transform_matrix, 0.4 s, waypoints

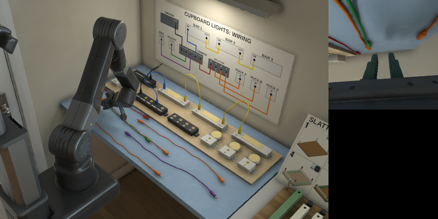R 463 331 57, 5 83 -56, -100 6 1, 21. Camera -469 -955 1233, 57 54 -61, 69 -72 1
matrix: -0.039 -0.998 0.048 0.463 -0.562 0.062 0.825 0.331 -0.827 0.005 -0.563 0.057; gripper: 0.021

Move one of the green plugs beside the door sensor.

matrix: -0.057 -0.996 0.074 0.497 -0.575 0.093 0.813 0.356 -0.816 0.004 -0.577 0.041; gripper: 0.018
